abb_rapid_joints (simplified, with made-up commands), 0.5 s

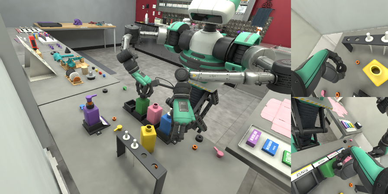R joints 98 43 -100 95 127 -70 -77, 432 -81 160, 0 -1 -100, -50 87 -1, 28, tips 15 24 124, 24 66 125, 6 67 125, -10 43 56, -22 42 51. L joints 100 44 -103 106 55 -94 113, 530 202 157, 2 0 -100, -65 -76 -1, 27, tips 15 -24 124, 24 -66 125, 6 -67 125, -10 -42 57, -22 -41 51. Torso joints 269. Base. Camera 901 392 561, -61 -59 -53, -73 68 8
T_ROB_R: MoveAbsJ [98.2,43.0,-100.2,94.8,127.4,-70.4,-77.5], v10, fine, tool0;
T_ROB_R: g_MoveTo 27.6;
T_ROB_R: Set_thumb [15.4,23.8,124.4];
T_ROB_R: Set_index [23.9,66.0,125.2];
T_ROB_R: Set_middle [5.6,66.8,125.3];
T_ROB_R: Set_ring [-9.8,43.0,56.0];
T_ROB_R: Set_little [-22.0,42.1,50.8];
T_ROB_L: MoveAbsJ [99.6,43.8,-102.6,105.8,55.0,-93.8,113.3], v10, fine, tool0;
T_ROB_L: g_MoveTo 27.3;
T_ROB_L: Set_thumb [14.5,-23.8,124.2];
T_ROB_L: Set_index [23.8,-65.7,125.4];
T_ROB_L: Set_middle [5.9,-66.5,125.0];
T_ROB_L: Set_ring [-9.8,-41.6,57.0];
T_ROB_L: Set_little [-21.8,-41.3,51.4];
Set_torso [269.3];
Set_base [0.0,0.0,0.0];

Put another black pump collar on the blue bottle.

T_ROB_R: MoveAbsJ [98.0,42.8,-100.3,94.6,127.3,-70.3,-77.6], v10, fine, tool0;
T_ROB_R: g_MoveTo 13.1;
T_ROB_R: Set_thumb [16.9,43.1,119.4];
T_ROB_R: Set_index [22.4,56.2,122.4];
T_ROB_R: Set_middle [6.0,57.0,121.6];
T_ROB_R: Set_ring [-9.9,43.2,56.0];
T_ROB_R: Set_little [-21.7,42.1,50.8];
T_ROB_L: MoveAbsJ [110.3,34.7,-104.0,119.0,69.9,-104.2,130.6], v300, fine, tool0;
T_ROB_L: g_MoveTo 12.4;
T_ROB_L: Set_thumb [16.6,-43.0,119.1];
T_ROB_L: Set_index [22.0,-54.3,121.8];
T_ROB_L: Set_middle [5.8,-58.2,122.0];
T_ROB_L: Set_ring [-9.8,-42.2,56.1];
T_ROB_L: Set_little [-21.7,-42.0,50.9];
Set_base [-0.1,0.0,0.0];
